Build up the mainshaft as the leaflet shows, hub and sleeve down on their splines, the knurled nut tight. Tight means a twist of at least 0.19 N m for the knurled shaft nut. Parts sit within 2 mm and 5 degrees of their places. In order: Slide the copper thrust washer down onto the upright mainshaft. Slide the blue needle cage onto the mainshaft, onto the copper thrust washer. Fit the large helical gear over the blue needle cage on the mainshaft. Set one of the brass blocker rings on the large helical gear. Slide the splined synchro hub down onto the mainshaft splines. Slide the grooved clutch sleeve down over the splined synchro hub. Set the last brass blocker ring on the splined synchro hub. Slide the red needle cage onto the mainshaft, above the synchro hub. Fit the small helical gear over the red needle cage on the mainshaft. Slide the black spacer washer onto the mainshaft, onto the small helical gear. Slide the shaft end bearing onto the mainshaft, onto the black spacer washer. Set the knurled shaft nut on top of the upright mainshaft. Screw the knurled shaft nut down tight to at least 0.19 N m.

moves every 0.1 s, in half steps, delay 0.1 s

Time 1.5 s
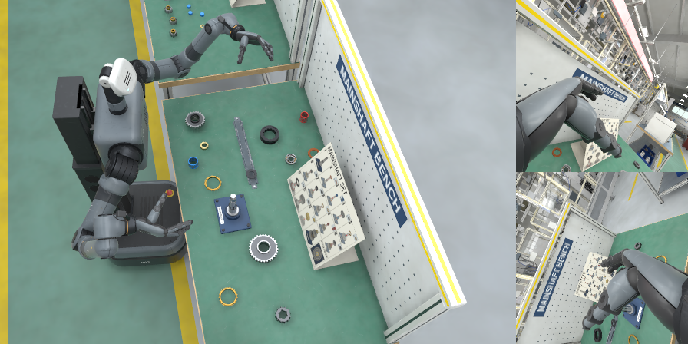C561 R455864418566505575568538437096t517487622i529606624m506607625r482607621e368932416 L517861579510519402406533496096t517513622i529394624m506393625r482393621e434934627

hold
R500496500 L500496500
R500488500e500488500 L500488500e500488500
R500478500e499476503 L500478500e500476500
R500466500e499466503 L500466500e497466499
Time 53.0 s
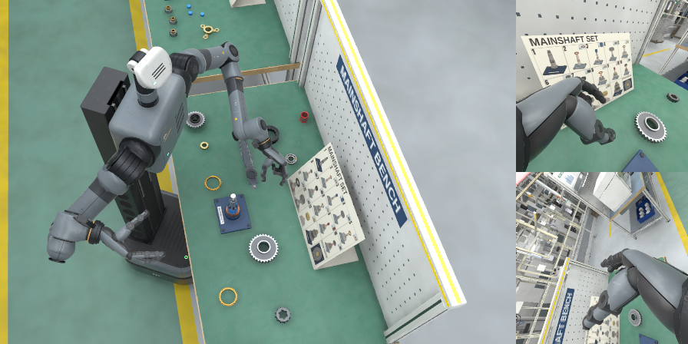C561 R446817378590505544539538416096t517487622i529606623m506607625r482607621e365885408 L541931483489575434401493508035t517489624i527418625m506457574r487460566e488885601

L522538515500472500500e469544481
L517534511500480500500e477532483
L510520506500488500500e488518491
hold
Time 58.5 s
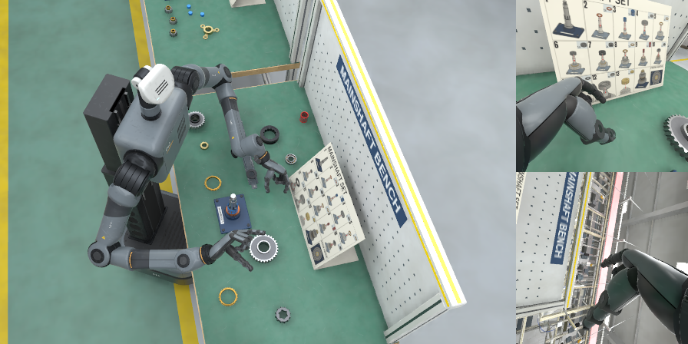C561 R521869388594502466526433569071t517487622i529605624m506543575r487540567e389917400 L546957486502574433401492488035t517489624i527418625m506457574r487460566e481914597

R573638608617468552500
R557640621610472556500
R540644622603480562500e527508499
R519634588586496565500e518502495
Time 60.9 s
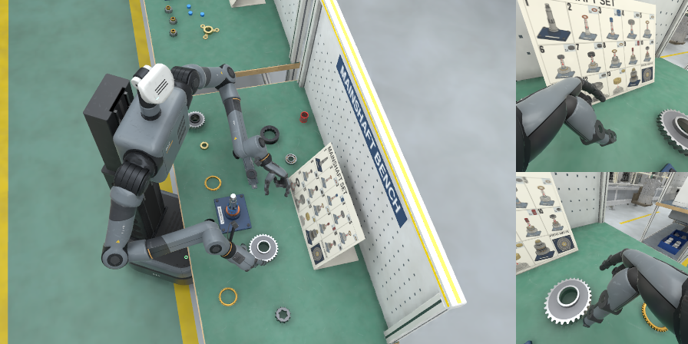C561 R520952410531587537571505430060t517493623i528594625m506543575r487540567e398921400 L546956481496577436400494500043t517494624i527413625m506457574r487460566e486913595

R502542499t500504500i500497500 L500498418510532497500e569484444
R500530500t500502500 L501498415511532496500
R498514501t500503500 L501502415511532496500
L501504415511534496500
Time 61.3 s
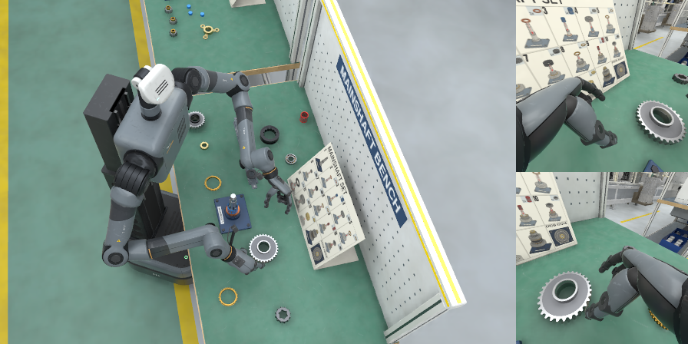C561 R520960410531587537571505430050t517500624i527589625m506543575r487540567e398923403 L546956463483582445403496524046t516496624i527411625m506457574r487460566e500910583

R500500500t500501500i500501500 L501508419509534495500
Rt500506500i500493500m500500499r500500499 L503510426509532495500
Rt500500499i500500499m500501500r500499500 L501514444510526497500e535472440
Rt500505500i500495500m500500499r500500499 L500514466507520496500e525474459
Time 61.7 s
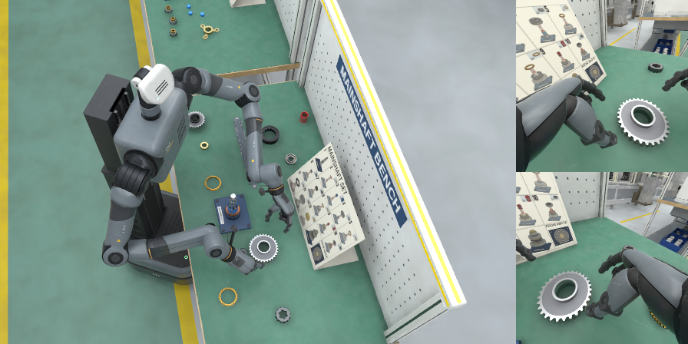C561 R520960410531587537571505430043t517505624i527586625m506544575r487540566e397923403 L547958446474586457412496547046t517496624i527411625m506457574r487460566e511905567

Rt499498500i500504500m500500501r500500501 L500510484504512498500e510488481
Le502498495
Rt500498500
hold
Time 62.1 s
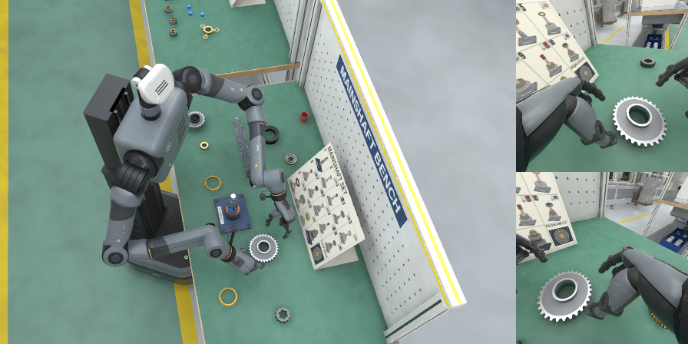C561 R520960410531587537571504430046t517504624i527589625m506544575r487540567e397923403 L547960443471588461415496553046t517496624i527411625m506457574r487460566e515902561

hold
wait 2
R502516508 L492516493
R503536514 L484532488
R503548514 L484544488
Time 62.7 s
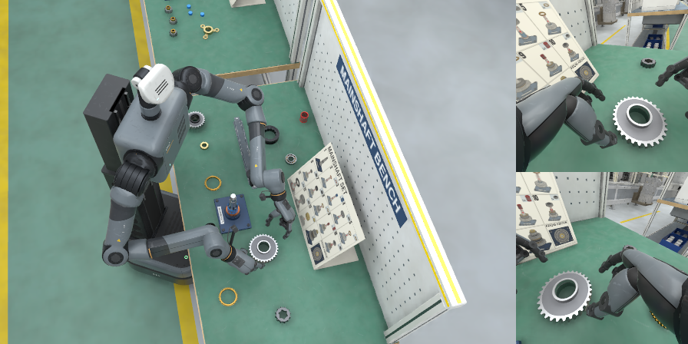C561 R521961411531587537571504430046t517504624i527589625m506544575r487540567e398924404 L546961443471588461415496553046t517496624i527411625m506457574r487460566e514903560

R501552511 L491550491
R502546508 L494544494
R504532507 L493530495
R508518511 L489518488
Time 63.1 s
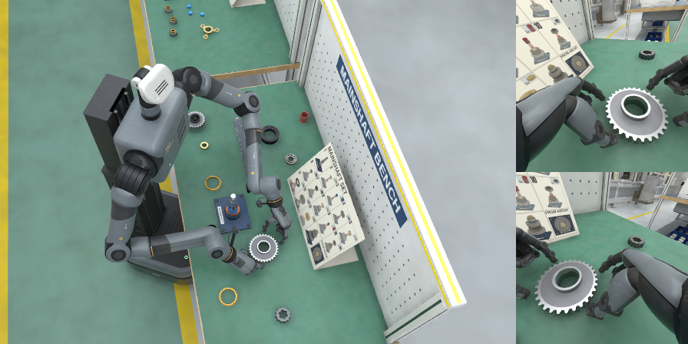C561 R521972413531587537571505430046t517504624i527589625m506544575r487540567e398927409 L544971440471588461415495553046t517496624i527411625m506457574r487460566e511908557

R512508518e515508506 L487508484
R514504517e515506503 L486502483
R514504517 L483502482
R516506521t502504500i500495500m500500499r500500499 L480502477
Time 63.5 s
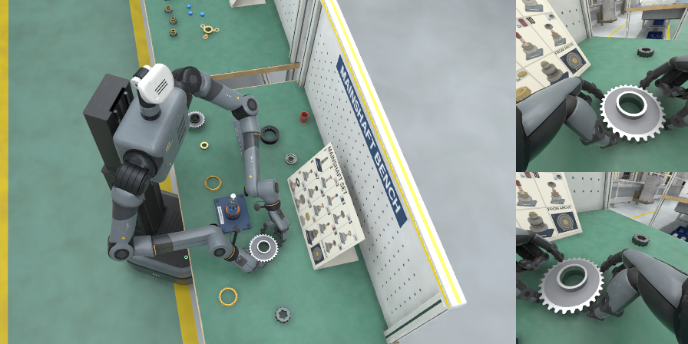C561 R523974415531588537571505430048t515503623i527590625m506544575r487540567e401928410 L542973438472588462415496552047t516497623i528410625m506457574r487460566e510910554

R516506525t504507501i500492500m500500497r500500498 L479504478t504498501e497506486
R513506525r500500497 Lt505491501i499510501m500500499r500500499e496506489
R513508523m500500497r500500497 L482506485t507484501i498518501m500500497r500500497
Rm500500497 Lt508475501i498526500
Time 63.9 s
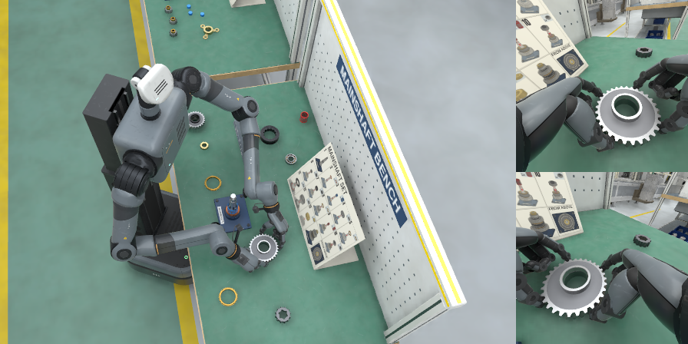C561 R524974416530588537570505429050t510501623i528592625m506544573r487540565e403929410 L541973436472588462415495552052t510500622i528405624m506457574r487460566e510910553

Rr500501498 Lt508472500i498529499m500500497r500500497
L482506485496502500500t508474500i498527499m500500497r500500497
Rm500500499 Lt508475500i498525499m500500497r500500497
Lt508477501i498524500m500500497r500500497
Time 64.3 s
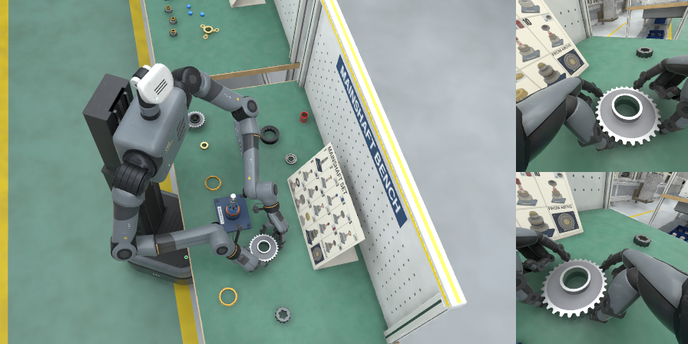C561 R525974416530588537570505429050t510501623i528592624m506544570r487541562e403929410 L541973436472588462414495552051t509499622i528406625m506457570r487460562e510910553

Li498523500m500500497r500500497
R511506519 L482504485t508478501m500500497
R511498519 L482498485i498522500m500500497r500499498
R509490520 L482488485t508479501m500499498
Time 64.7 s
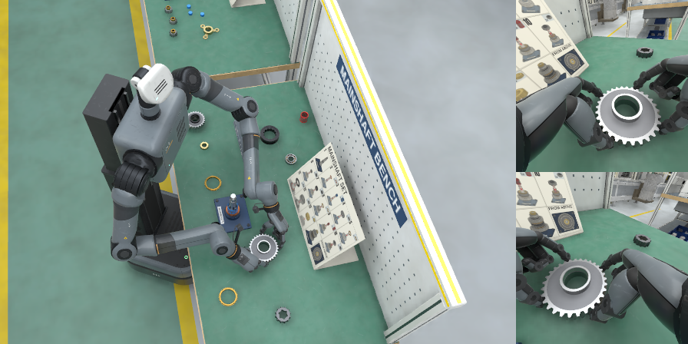C561 R525974416530588537570506429051t510501623i528592624m506544570r487541562e403929410 L541973436472588462414495551051t509499623i528406625m506457566r487460558e510910553

R511480519 L482480485
R511470519 L482470485m500499499r500499499
R510458518t507510501i499490501r500500499 L481456483
R507452517t507512501i499488501m500500499 L480450484
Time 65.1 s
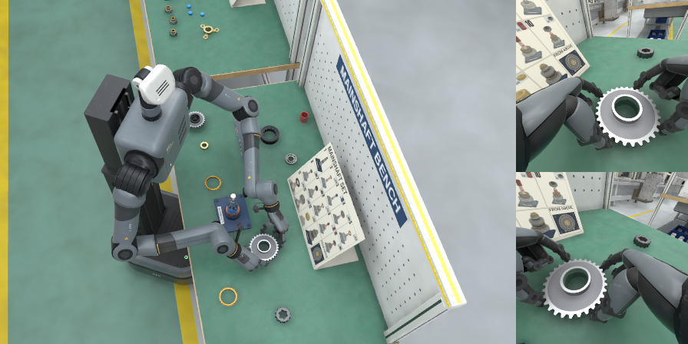C561 R525972417530588536570506429051t509500623i528592624m506544569r487541562e403929410 L541971437472588462414495551049t507497623i528407625m506456564r487459557e510910554

R509454516 L480454484
R508462514t508513502i499485501m500500498r500500498 L481464483
Rt509514502i499484501 L481474483
R509484516t509516501i499483500m500500498r500501498
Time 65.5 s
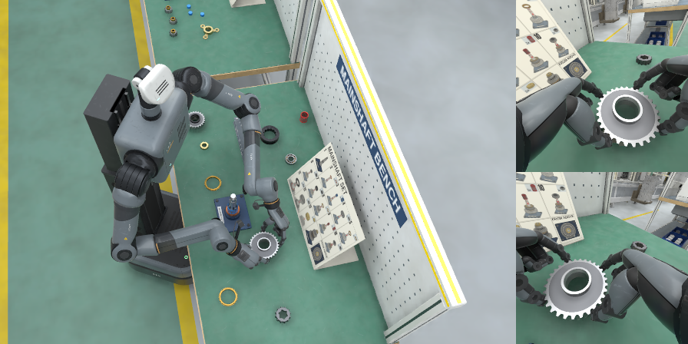C561 R525965417530588536570505428051t508501623i528593625m506544568r487541561e403928409 L541965437473588462414495551048t507496623i528407625m506455564r487458557e511908555

Rt509517501i499482500m500501498
Rt509518501i499481500m500501498r500501498
R508486518t509519501i499480500 L481484486
R508480518e507492496 L482478485e508486493
R509470516i499479500m500500498r500500499e507480496 L481468483e507474492
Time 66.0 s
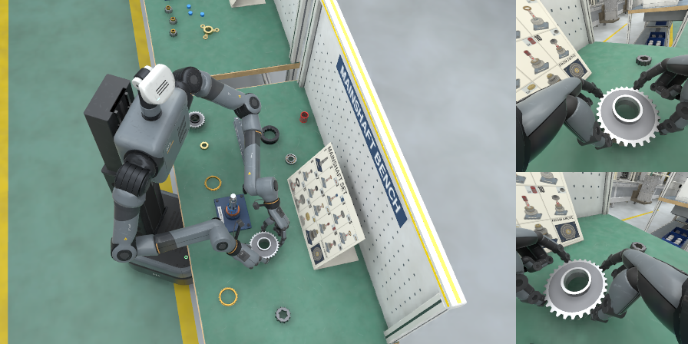C561 R525965417530588536570505428051t508502623i528593625m506545565r487542558e403928409 L541964437473588462414495551048t507496623i528408625m506455564r487458557e511908555

R509458516e506470499 L481454483e502466492
R507446517e506462499 L480444484e502460492
R507436517e507458496 L480434484e503454494
R507434517e507458496 L480432484e503452494
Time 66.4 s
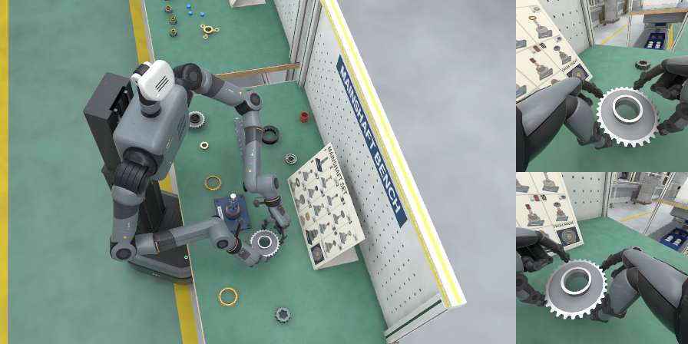C561 R525959417531588536570505428051t508502623i528593625m506545564r486542557e403922409 L541958437473588462414495551048t507496623i528408625m506455564r487458557e512901555

R507440517e506460499 L481440483e503454494
R507446517e507462501 L481446483e502458492
R507452517e507462501 L480450484e501462493
R507450517e506462499 L480448484e501460493
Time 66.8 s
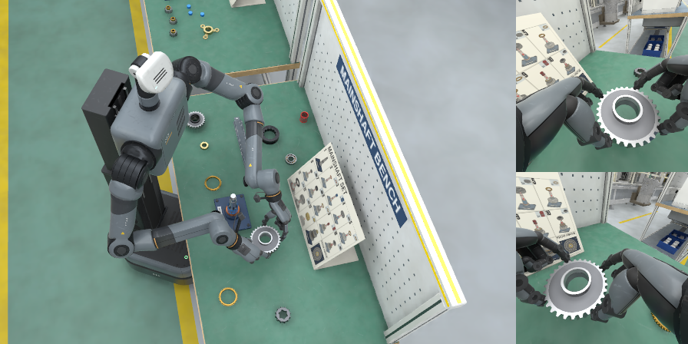C561 R525948417531588536569505428051t508502623i528593625m506545563r486542557e403913408 L541947436473588462414495551048t507496623i528408625m506455564r487458557e513891556

R508448518e506462499 L481446486e501460493
R508446518e507462501 L481444486e501460493
R507446517e507460501 L480446484e501458493
R507446517e506460499 L481446483e501458490
